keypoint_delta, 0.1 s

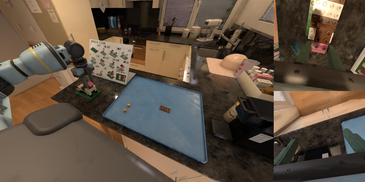R 353 217 -41, 0 100 0, -87 0 50, 110. L -305 362 466, -1 100 1, 42 0 91, 38. Base. Head 30 43. Camera 1385, 0 68 73, 100 0 0

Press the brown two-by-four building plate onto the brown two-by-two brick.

R500500500 L500498500503500506497500494 B500500500
